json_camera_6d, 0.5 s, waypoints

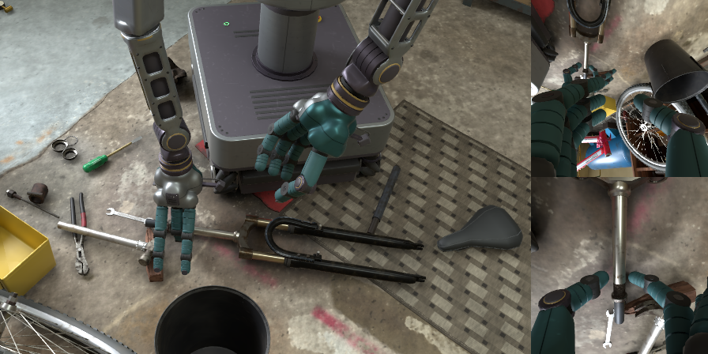R -229 137 1652, 0 71 70, -11 70 -71, 38, tips 0 -36 232, 37 163 207, 0 31 234, -37 163 207. L 34 4 1308, -53 67 52, 18 69 -71, 56, tips 0 43 232, 37 -40 235, 0 -41 235, -37 -41 235. Camera 1402, 7 -64 -76
{"right": {"position": [-0.229, 0.137, 1.652], "rotation": [0.994, 0.080, -0.076, -0.110, 0.698, -0.708], "gripper": 0.038, "thumb": [0.000, -0.036, 0.232], "index": [0.037, 0.163, 0.207], "middle": [0.000, 0.031, 0.234], "ring": [-0.037, 0.163, 0.207]}, "left": {"position": [0.034, 0.004, 1.308], "rotation": [0.827, 0.283, 0.486, 0.179, 0.686, -0.705], "gripper": 0.056, "thumb": [0.000, 0.043, 0.232], "index": [0.037, -0.040, 0.235], "middle": [0.000, -0.041, 0.235], "ring": [-0.037, -0.041, 0.235]}}

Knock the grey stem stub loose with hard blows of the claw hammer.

{"right": {"position": [-0.230, 0.142, 1.656], "rotation": [0.994, 0.094, -0.060, -0.109, 0.693, -0.713], "gripper": 0.041, "thumb": [0.000, -0.035, 0.232], "index": [0.037, 0.164, 0.206], "middle": [0.000, 0.033, 0.235], "ring": [-0.037, 0.163, 0.207]}, "left": {"position": [0.033, 0.004, 1.308], "rotation": [0.827, 0.285, 0.486, 0.178, 0.687, -0.705], "gripper": 0.055, "thumb": [0.000, 0.043, 0.232], "index": [0.037, -0.041, 0.235], "middle": [0.000, -0.041, 0.235], "ring": [-0.037, -0.041, 0.235]}}
